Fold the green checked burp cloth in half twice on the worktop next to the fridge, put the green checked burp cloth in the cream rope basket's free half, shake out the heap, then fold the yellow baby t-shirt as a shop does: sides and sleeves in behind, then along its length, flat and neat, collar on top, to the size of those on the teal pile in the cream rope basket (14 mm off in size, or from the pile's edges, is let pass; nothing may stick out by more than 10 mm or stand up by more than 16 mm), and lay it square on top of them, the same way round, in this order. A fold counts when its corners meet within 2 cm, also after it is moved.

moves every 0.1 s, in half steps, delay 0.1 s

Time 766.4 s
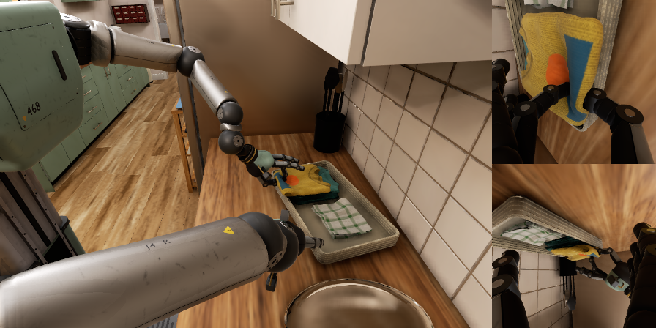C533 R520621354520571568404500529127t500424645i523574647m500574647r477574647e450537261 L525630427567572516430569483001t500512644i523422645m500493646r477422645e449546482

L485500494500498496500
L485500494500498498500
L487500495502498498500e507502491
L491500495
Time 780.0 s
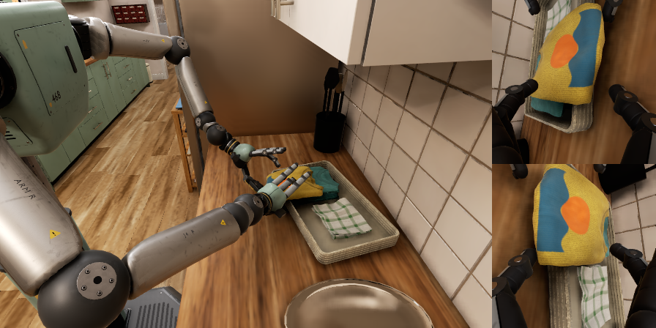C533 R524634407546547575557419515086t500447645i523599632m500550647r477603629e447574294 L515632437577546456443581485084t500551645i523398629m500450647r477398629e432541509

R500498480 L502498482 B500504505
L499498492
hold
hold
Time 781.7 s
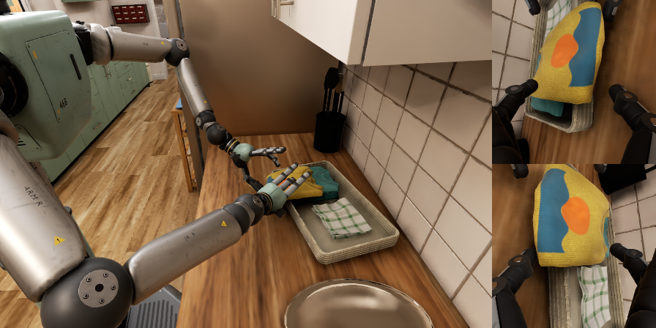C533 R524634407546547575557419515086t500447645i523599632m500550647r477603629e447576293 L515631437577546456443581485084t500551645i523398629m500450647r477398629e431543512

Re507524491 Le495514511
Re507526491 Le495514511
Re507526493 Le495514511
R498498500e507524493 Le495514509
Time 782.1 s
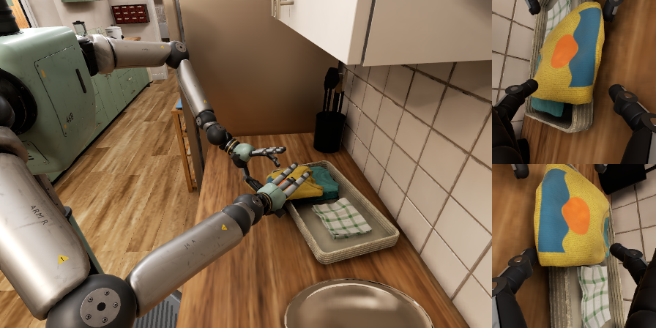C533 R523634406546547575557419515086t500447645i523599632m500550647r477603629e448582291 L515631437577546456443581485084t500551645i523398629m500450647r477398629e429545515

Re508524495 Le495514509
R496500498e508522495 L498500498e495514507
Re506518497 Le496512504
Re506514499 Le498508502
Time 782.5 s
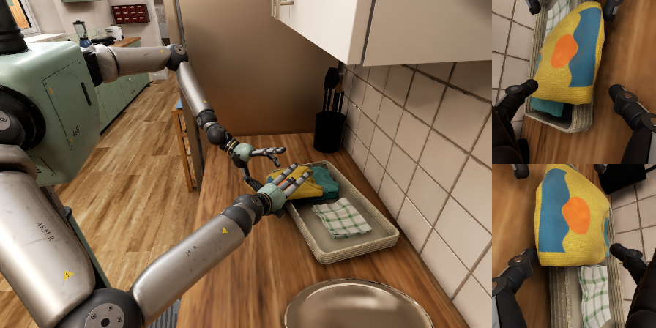C533 R523634406546547575557419515086t500447645i523599632m500550647r477603629e449587289 L515632436577546456443581485084t500551645i523398629m500450647r477398629e428548517

L498500500
hold
hold
hold
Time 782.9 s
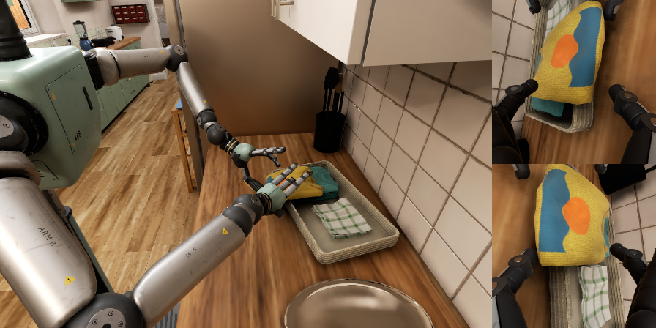C533 R523634406546547575557419515086t500447645i523599632m500550647r477603629e450588288 L515631437577546456443581485084t500551645i523398629m500450647r477398629e427549518

R498500500
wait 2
R498500500498502500500 L502498500502498500500t500499500m500501500e500508500
R498504502 L504498500e502512498
R496504504498504498500 L506500499502496502500e502510498
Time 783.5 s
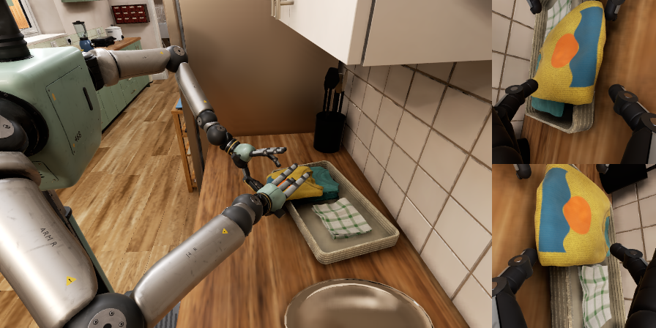C533 R524634406547547575557419515086t500447645i523599632m500550647r477603629e450589288 L515632437577546456443581485084t500551645i523398629m500450647r477398629e427550518

R496504502498504498500i500504497 L506498499504496502500e502510498
R496504502498504498500 L504502498504496502500e498514500
R498502502498504498500t500501500 L506498497502496500500e500516498
R496504502498504500500t500504500i500501499m500495500r500499501 L506498499502496500500e504512496
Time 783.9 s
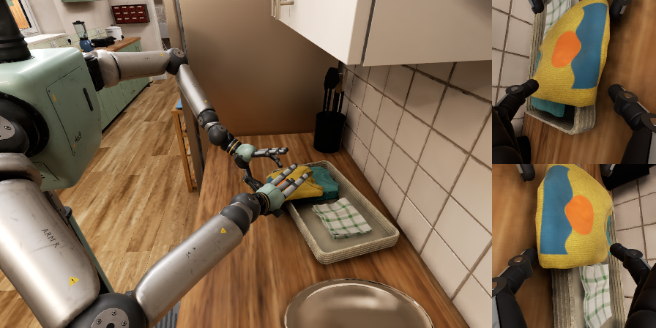C533 R523635407549548573557419515086t500447645i523602630m500550647r477603629e450590289 L517632436578548460443581485083t500551645i523398629m500450647r477398629e427552518

R498506502498504500500t500501500i500501499m500499500r500499500 L506500499504496500500m500501500e504510496
R500504504498504498500t500502500i500499500m500497500 L506500499504496500500t500497500i500501501m500506500r500501501
R502500504496504498500t500506500i500497503m500492500r500496503 L506500499502496502500t500499500i500500499m500501500r500499500
R502500504496504498500t500499500i500501499m500499500r500501499 L506500499502496502500t500498500i500501500m500504500r500500501
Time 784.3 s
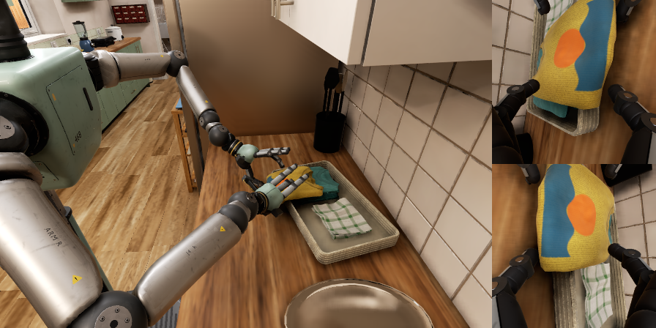C533 R524637408552549570557419515082t500449645i523601630m500548647r477601630e450591290 L519632436579549463443581486079t500550645i523398630m500453647r477398629e427554518

R503498506498504498500t500503500i500500501m500495500r500501500 L506498497504496500500t500500499i500499499m500499500r500500499
R503500506498504500500t500499500i500501499m500504500r500502499 L506500497t500499500
R503500506498504500500t500501500m500503500r500501499 L506500499502496500500m500499500r500499499
R505498506498504498500m500503500 L506500499502496502500r500499500
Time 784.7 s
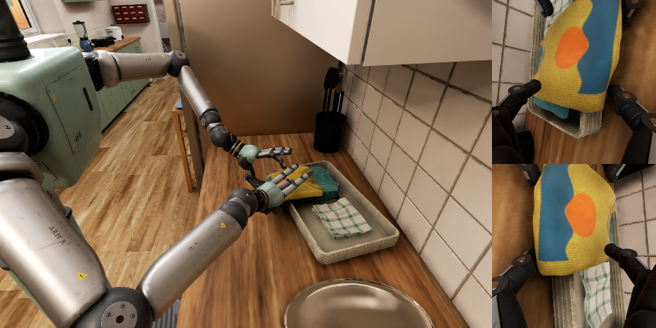C533 R525637409554550568557419515077t500451645i523601630m500545647r477603629e451591292 L521632436580550466443581486078t500549645i523397629m500453647r477398629e429554516

R503498506498504498500 L504500500502496502500t500499500m500501500
R503498506498504498500r500504497 L506500499504496500500t500497500i500501501m500505500r500501501
R503500506498504500500t500502500m500499500r500504497 L506500497504496500500t500499500m500501500
R503500506498504500500t500503500i500499501m500496500r500503497 L506500497t500498500m500504500
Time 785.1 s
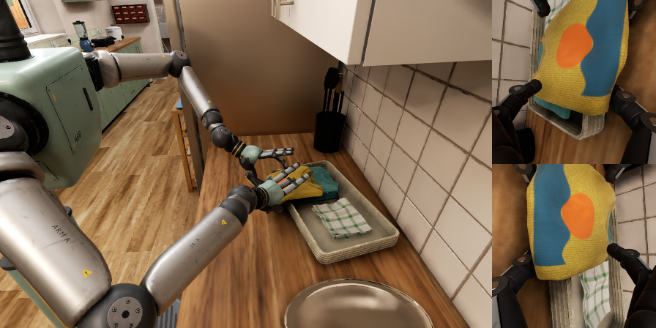C533 R526637410556551565557419515078t500451645i523603629m500547647r477601631e452592294 L522633436580551470443581486075t500548645i523397629m500455647r477398630e430554515

R502498504498504498500t500506500i500496503m500490500r500498502 L504500500502496500500t500499500m500501500r500499499
R500496502t500502500i500500499m500498500r500500499 L500498500t500500501m500502500
R496494500500500498500t500501500i500501499m500497500r500502498 L496494498t500496500i500502502m500507500r500502502
R494494499500500496500t500505499i500499501m500493499r500501499 L496494500502500498500t500498500i500499499m500502500r500499500
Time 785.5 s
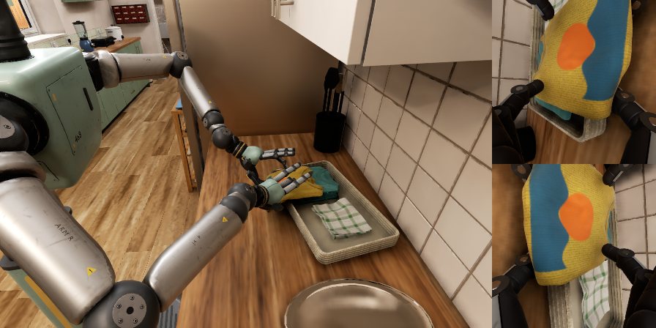C533 R527637411558552563557419514069t500455645i523600631m500541647r477600632e452592295 L523633436581552472443581485073t500547645i523398630m500457647r477398629e431554514

R494494499t500500499i500502499m500499500r500503497 L496494500502500496500t500496500i500499499m500502500
R496494498502500498500t500503500 L494494499t500500499i500499499m500502500
R498492498502500496500t500503500i500501499m500495500r500503497 L494496499502500498500t500496500i500502502m500508500r500501501
R496494498t500501500m500499500r500504497 L496494498502500496500t500499500i500499500m500501500r500499499
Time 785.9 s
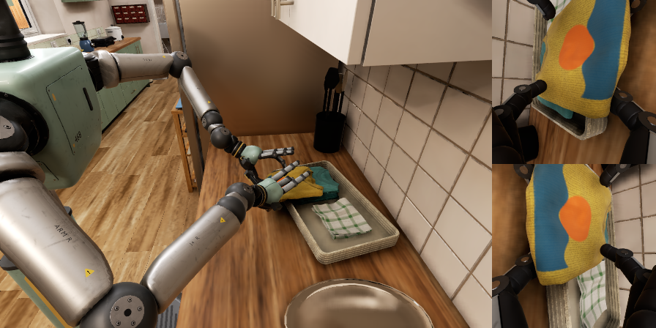C533 R526636411559550564555418514065t500456645i523603629m500539647r477599633e452593295 L523632436582550473445582486066t500544645i523398629m500461647r477398630e431554514

R496494498500500498500t500504500m500498500 Lt500496500m500502500r500499499
R496494498502500496500t500503500m500497500 L496496498500500496500t500495500
R494492499t500506500i500496503m500491499r500499501 L494494499t500497500i500501500m500506500r500500499
R494494499t500502500i500501499m500498500r500501499 L494494499502500498500t500499500i500499499m500501500r500499499
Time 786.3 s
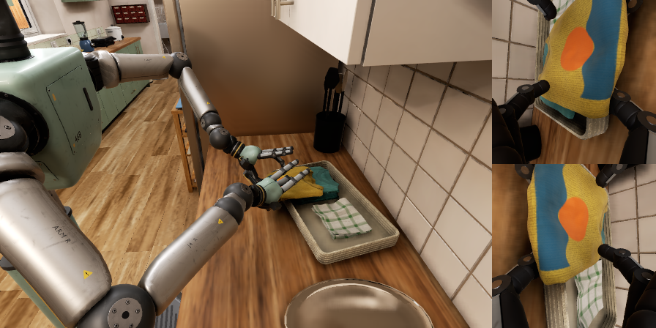C533 R526635411560548564553416514058t500460645i523602630m500535647r477602630e451593294 L522631436583548473447584486059t500541645i523398630m500464647r477399630e431555514

R496494498500500498500t500504500m500499500 L496494500502500496500t500497500i500499499m500503500
R496494498502500496500i500502498m500497500 L496496498t500495500
R496494498502500496500t500506499i500497503m500491498r500499501 L496496498500500498500m500503500
R494494499t500502500i500501500m500499500r500502498 L496494498502500496500t500495500e506498495
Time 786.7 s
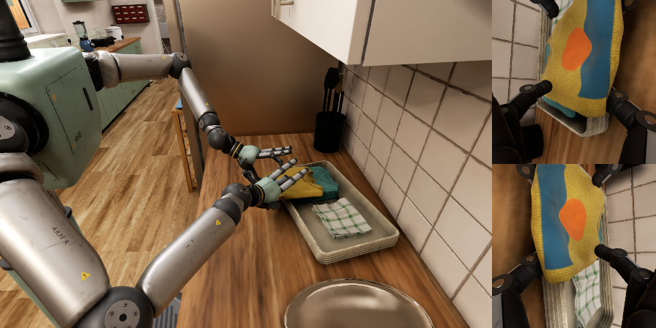C533 R525634411561547564551415513051t500463645i523602629m500531646r477601631e450593293 L522630436584547473449585487053t500538645i523400631m500467647r477400631e430555515

R494494499500500498500t500505500m500500501 L496494498t500495500m500503500
R496494498t500502500i500501499m500498500r500502498 Lt500499500m500501500
R498494500502500498500t500505499i500498502m500491498r500499501 L496496498500500498500t500496500i500499499m500507499r500499499
R498494500t500502500i500501499m500499500r500502498 Lt500499500i500498498m500502500r500498498
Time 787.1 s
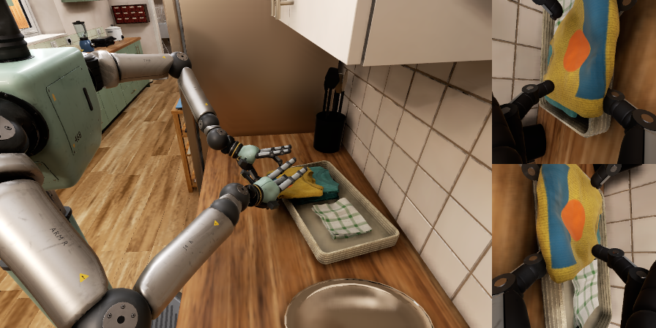C533 R525633410561546564550414513043t500467645i523601631m500527646r477600631e450593293 L521630436585545473450586488047t500534645i523400631m500469647r477400631e430555514

R496494498500500498500t500504500m500501501 L496498500t500495500m500504500
Rt500501500m500499500 L496496498t500497500m500502500
R498496498500500498500t500505499i500499500m500492498r500500499 L496494498500500498500t500494499i500499499m500508498r500499499e498510500
R498494498t500502500i500502498m500499500r500503497 Lt500498500i500497497m500502500r500497497e494514503
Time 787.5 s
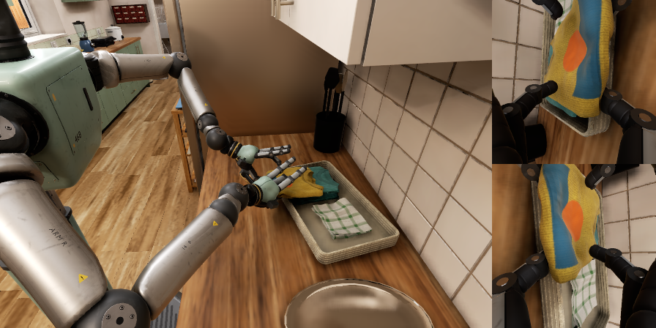C533 R524632410562545564549414513038t500470644i523601631m500525646r477600632e450593292 L521629435585545473451586487039t500531645i523400632m500474646r477400632e430555515

Rt500500501m500501501 Lr500497497
Rt500503500i500503497m500497500r500503497 Lt500496499i500497498m500504499r500498498
Rt500502501i500504497m500502501r500504496 L496498498t500499500i500496497m500499500r500497497
Rt500502500m500497500r500504497 Lt500498500i500497497m500502500
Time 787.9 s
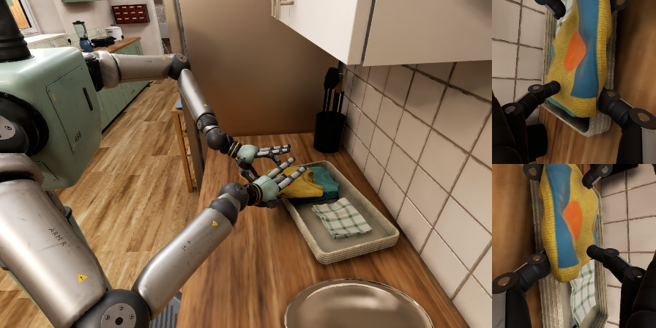C533 R524632410562545564549414513033t500472645i523599633m500522646r477598633e450593292 L521629435586544473451586487033t500528645i523400632m500478646r477401633e429557515

Rm500504501r500506494 L498498500m500497501
Ri500504496r500504496 Li500498498
Ri500502498m500500501 Li500498498m500500501
Rt500504499m500493498r500499501 Lt500499500m500500501r500497498
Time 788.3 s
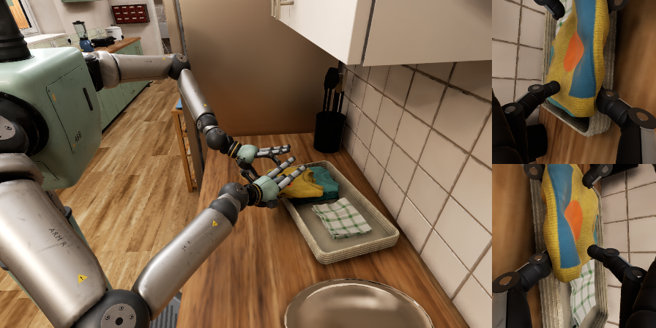C533 R524632410562545564549414513034t500473645i523600631m500524647r477602629e450593292 L521629435585544473451586487033t500527645i523400632m500476646r477401633e429557515

Rt500501500m500499500r500501500 L498498498t500497500m500502500r500496496
Rm500499500 Lt500496499m500505498r500497497
Rt500503499i500502498m500496499r500499501 Lt500499500i500497497m500502499r500498498
R498498500500502502500t500500501i500503497m500499500r500499500 L496498498500500502500
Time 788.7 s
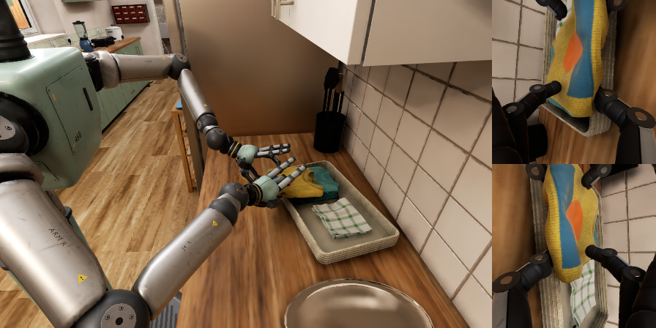C533 R524632410562545564549414513030t500474645i523600632m500521646r477603629e450593292 L521629435586544473451586487028t500525645i523401632m500479646r477399630e429557515

Rt500504500m500499500 Lt500498500i500497498m500504500
Rt500504501 Lt500494499i500500499m500509498r500505504
R498496498t500502499i500503497m500496499r500503497 Lt500491498i500504503m500512497r500506505
Rt500501500m500500501 Lt500491498i500506505m500511497r500506505
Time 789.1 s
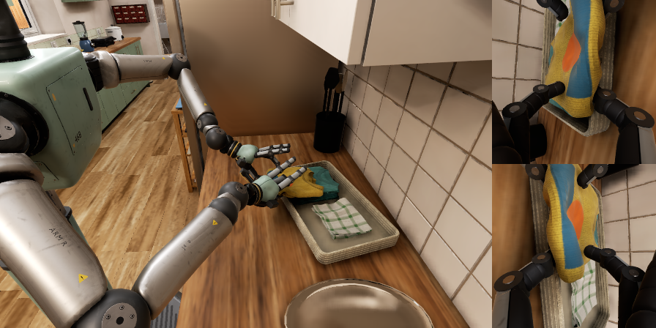C533 R524632410562545564550414512025t500477645i523599632m500519646r477598633e450593292 L521629435585545473450586487021t500522644i523401632m500484645r477400631e429556515

Rt500503500i500504497m500498500 L498500498500500502500t500492498i500506505m500508497r500506505
R498498500500500502500t500502500m500499500 Li500506505m500506498r500506505
Rt500505499i500502498m500493498r500502498 Lt500495499i500507505m500505499r500507505
Rt500502500i500502498m500498500r500504496 Lt500495499m500505499r500507504
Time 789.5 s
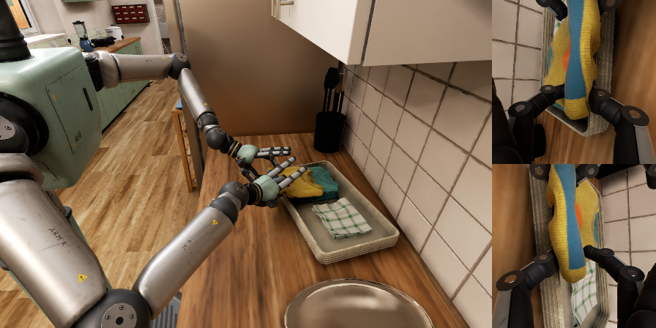C533 R524631410562546564550414512021t500479645i523601630m500517646r477598633e450593292 L521629435585546473450585487007t500515643i523407637m500491643r477407637e429556515

R496500498t500504500m500498500 Li500503502m500506499r500505504
Rt500499500m500502501 L496498498500500502500t500495499i500502501m500506498r500506504
Rt500503499i500499501m500496499r500504496 Lt500495499m500507498r500506504
Rt500506498i500494505m500490497r500501499 Lt500494499i500502501r500503501
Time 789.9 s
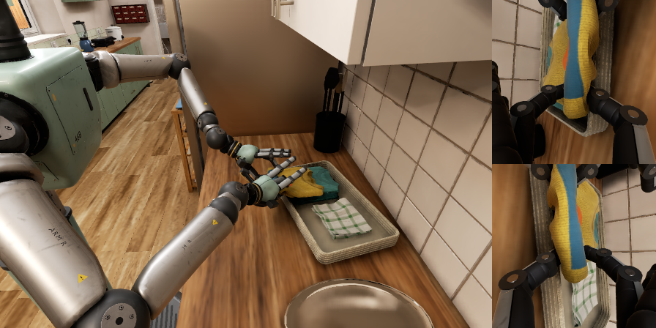C533 R524632410562546564550415512017t500481645i523602629m500515646r477598634e450593292 L520629435584547473449585488005t500514643i523412641m500491644r477414642e429556515

Rt500508497m500488495r500498502 Li500503502
Rt500507498i500494505m500490496r500495503 Lt500494498i500504502m500508497r500500499
Rt500506498i500494505r500495503 Lt500494498r500503501
Ri500494505r500495503 Li500501501m500509497r500505502
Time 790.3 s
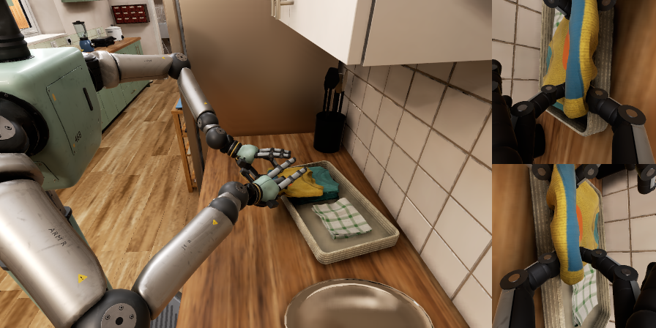C533 R524632410562546564551415512006t500485643i523596634m500508644r477593637e450593292 L520629435584547473449585487005t500514644i523416643m500491645r477417642e429556515

Ri500493505m500493498r500493504 Li500502501r500505502
R498500498r500493504 L498500498t500493498i500502501
Rr500493504 Li500499499r500502501
Ri500497502r500493504 Li500500499m500509496
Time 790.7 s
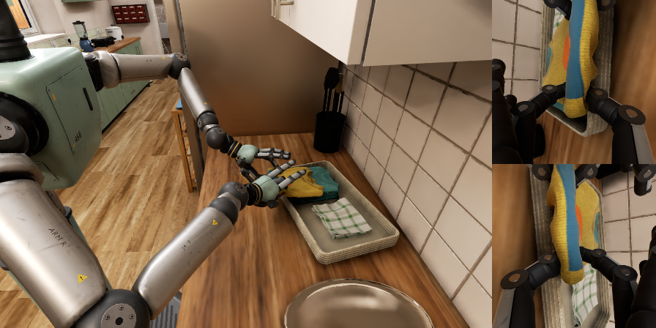C533 R524632410562546564551415512006t500485643i523589640m500508644r477586641e450593292 L520629435584547473449585487005t500514644i523418644m500491645r477422644e429556515

Rt500506498i500497502r500493503 Li500501500m500510496
Li500503501
Rm500492497 Li500504502
Rr500499501 Li500504502
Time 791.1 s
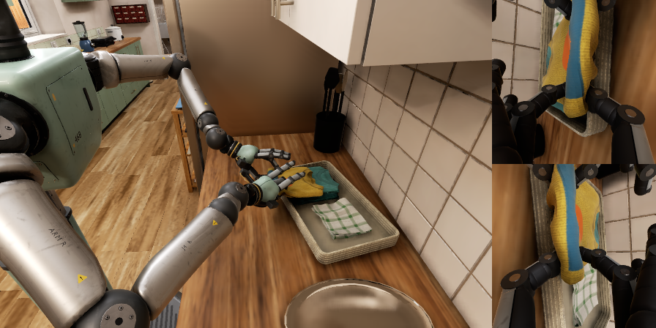C533 R524632410562546564551415512006t500485643i523586642m500508644r477578645e450593292 L520629435584547473449585487005t500514644i523419644m500491645r477422645e429556515

Lt500492497
hold
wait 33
R498496500500500502500 L498496500
R498494500498500502500 L498494500
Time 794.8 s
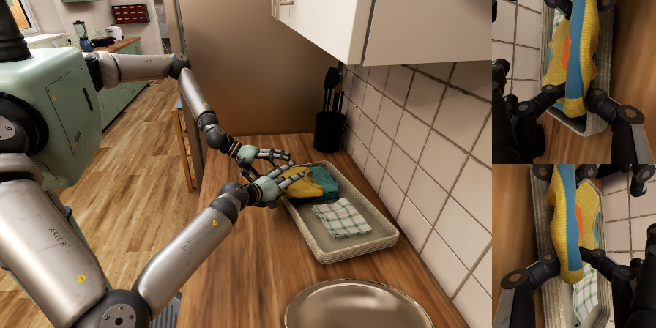C533 R524632410562546564551415512005t500485644i523586642m500508644r477578645e450593292 L520629435584547473449585487005t500513644i523422645m500491645r477422645e429556515

R500490500498500502500 L500490500498502502500
R500486502498500504500 L500486502498502504500
R502484502498500504500 L502482504498500504500
R504480502498500504500 L502480502498500504500
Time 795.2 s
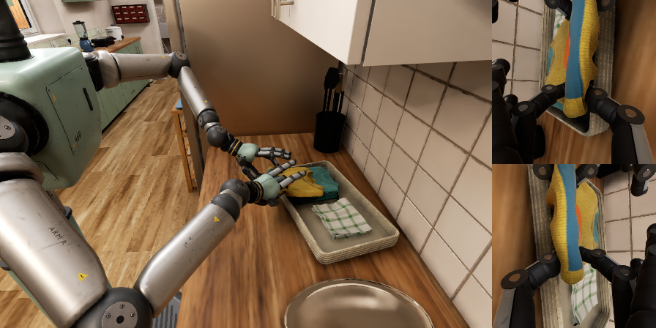C533 R525630410561548563553416513005t500485644i523586642m500508644r477578645e451592292 L521628435583548472447584487005t500513644i523422645m500491645r477422645e429555516

R504478502499500506500 L504478502499500506500
R504478504499500508500 L506478503499500506500e504478500
R506478503499500508500 L506478503499502506500e502476502
R508478503499500506500 L504478504499502506500e502480500
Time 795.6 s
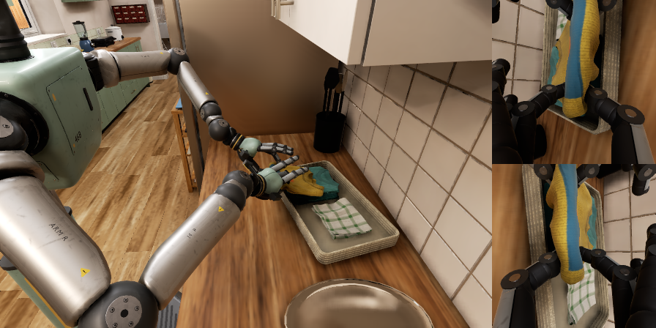C533 R526626411559551563556418514005t500485644i523586642m500508644r477578645e453589294 L522623436581551472444582486005t500513644i523422645m500491645r477422645e429551517

R506478503497500506500 L507478505499500506500
R506480503497502506500 L506480503499500506500
R508480501499502506500t500507498 L508478503499500506500
R508480501499500506500 L506480503499502506500
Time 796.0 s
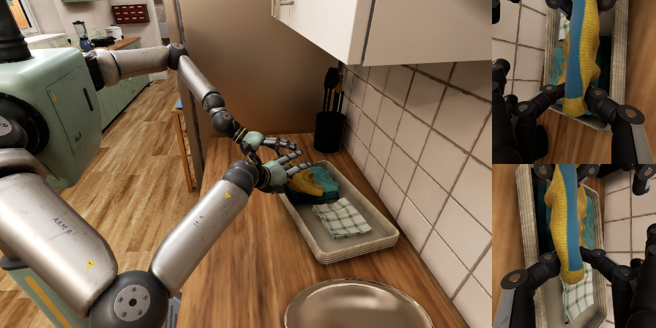C533 R528622412557555562560422515005t500485644i523586642m500508644r477578645e457587296 L524619437579554470440579485005t500513644i523422645m500491645r477422645e429547517

R506480503497500506500 L508480503499502506500
R506480503497500506500 L509480505499500506500
R508480503499500506500 L509480505499500506500
R510480503499500506500 L508480503498500504500
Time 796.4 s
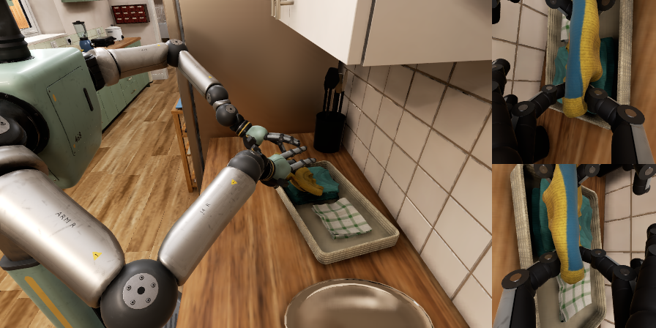C533 R530618412554558561564425516005t500485644i523586642m500508644r477578645e460584299 L526616437576558469436576485005t500513644i523422645m500491645r477422645e429544517

R509482505 L508482503
R511482505500502502500 L509482505500500502500
R508484503 L511482505500502504500
R511480505 L512482503e509484491
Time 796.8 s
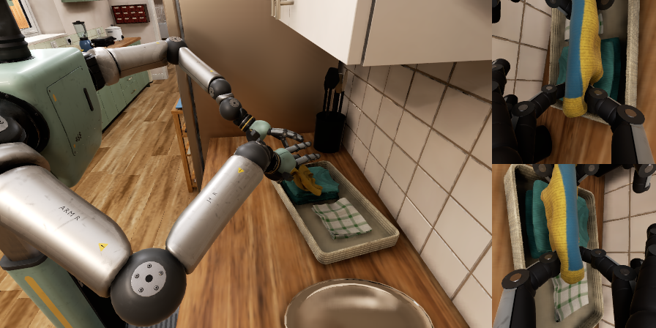C533 R533615413552560560567427515005t500485644i523586642m500508644r477578645e463582301 L528612439574559469434574484005t500513644i523422645m500491645r477422645e429541517

R513482505498500502500 L510482503
R513482505 L513484505498500502500
R511484505500500502500 L513484507
R513482505500500502500 L513482507500500502500
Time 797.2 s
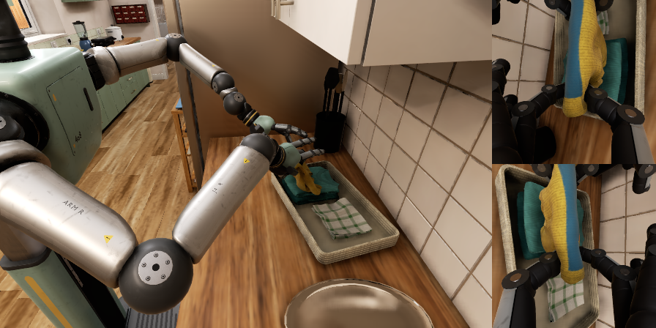C533 R536611414552561560568428516005t500485644i523586642m500508644r477578645e465579304 L531609439573560468433573485005t500513644i523422645m500491645r477422645e430539516

R513482505 L515482506
R513484505498502502500 L515484504500500502500
R513484505e514482517 L513486505
R513484505500500502500 L515484506500500502500
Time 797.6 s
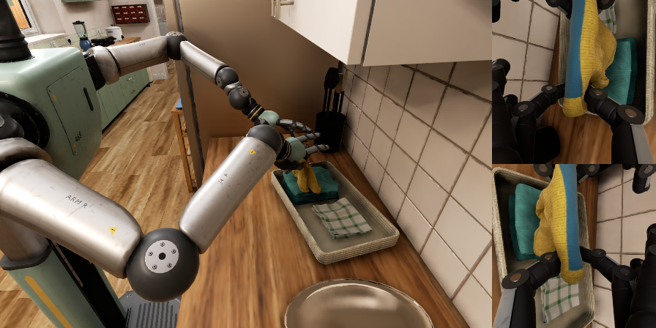C533 R539608416551562559569429515005t500485644i523586642m500508644r477578645e468577307 L535605441572562468432571485005t500513644i523422645m500491645r477422645e431537515

R513484505500500502500 L515484506498502502500
R513484505 L515484506
R515484504 L513486507500500502500
R515484506498500502500 L513484507500500502500
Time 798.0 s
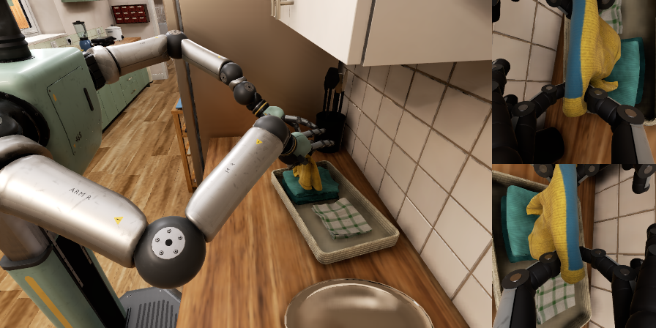C533 R542605417550563559570430515005t500485644i523586642m500508644r477578645e470574310 L538603442571562466431570485005t500513644i523422645m500491645r477422645e432536514

R513486507 L515486504
R513486505500502500500 L515488506e513492487
R513486505 L513488505
R513486507 L513486507
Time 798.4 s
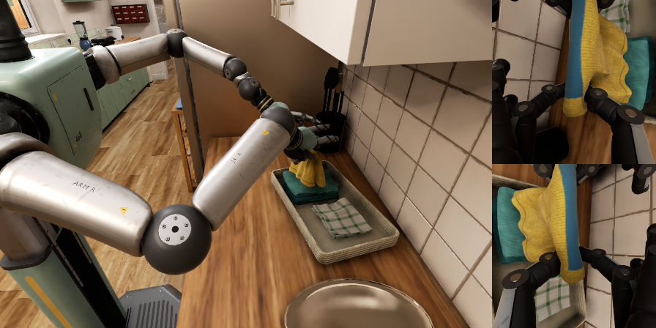C533 R546603418550564558571431515005t500485644i523586642m500508644r477578645e472572313 L542600444570563466430570485005t500513644i523422645m500491645r477422645e433534512

R513486507 L513484507
R513486507 L515486508
R513486507 L515486506500502500500
R513488507500502500500 L513488507
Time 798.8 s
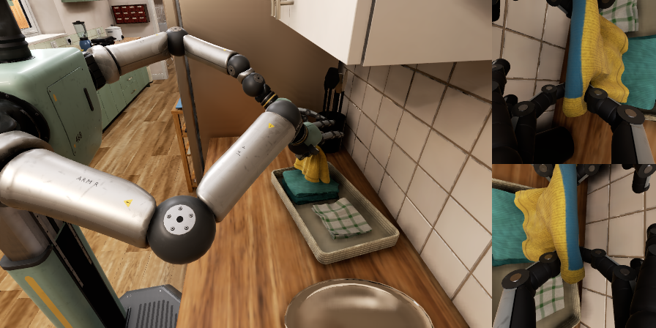C533 R549600420550564558571431515005t500485644i523586642m500508644r477578645e473570316 L546597445570563466430570485005t500513644i523422645m500491645r477422645e434533511

R513488507 L513488507
R513486507 L515488506
R515486506 L515486508
R513488507 L515488508
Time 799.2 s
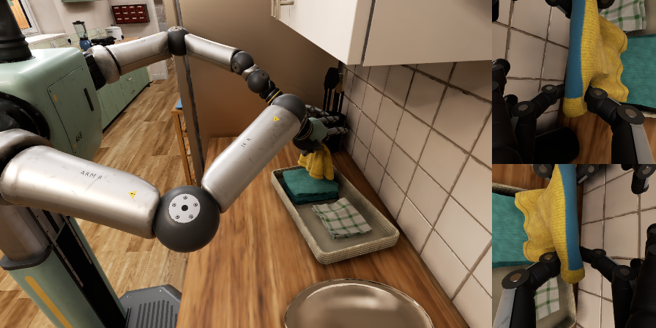C533 R553598422551564558571431515005t500485644i523586642m500508644r477578645e474567320 L549595447570563466430570485005t500513644i523422645m500491645r477422645e435533510

R513488507 L513488507
R511488507 L513490507
R509490505 L511490505
R506494503500502500500 L506494503
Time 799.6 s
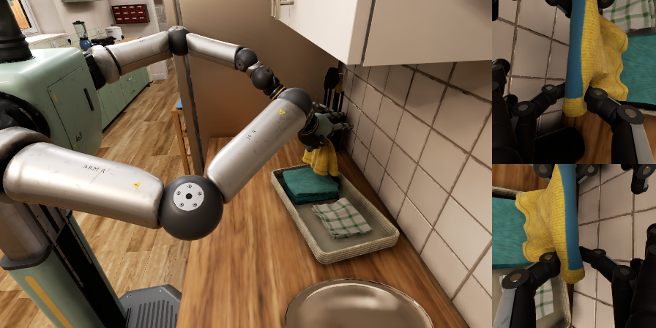C533 R556596424551564558571431515005t500485644i523586642m500508644r477578645e476565323 L553593449570563466430570485005t500513644i523422645m500491645r477422645e436532508

R504494502 L504494504
R502496500 L502496502500502500500
hold
hold
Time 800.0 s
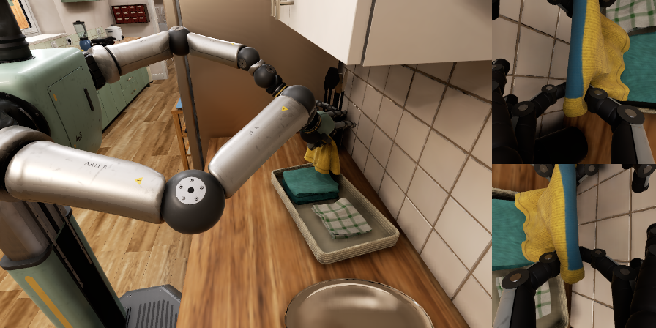C533 R558595424551564557571431514005t500485644i523586642m500508644r477578645e476564325 L554592450569563465430570486005t500513644i523422645m500491645r477422645e437532508

hold
hold
hold
hold
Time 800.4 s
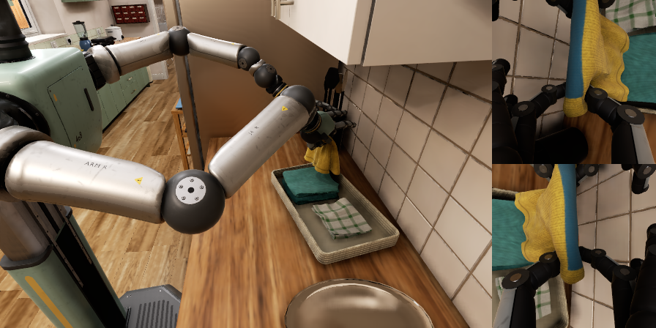C533 R558595424551564557571431514005t500485644i523586642m500508644r477578645e476564325 L554592450569563465430570486005t500513644i523422645m500491645r477422645e437532508

hold
hold
hold
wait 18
R500496500 L498498500
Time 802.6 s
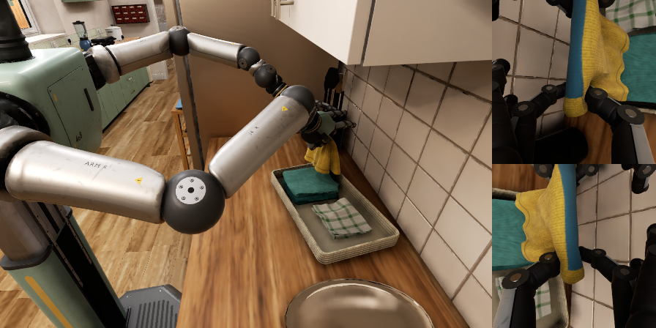C533 R558595424551564557571431514005t500485644i523586642m500508644r477578645e476564325 L554592450569563465430570486005t500513644i523422645m500491645r477422645e437532508

R502496500 L502496500
R504496500 L504498502
R508498499 L508498501e511498487
R510498501 L510498501e514494482
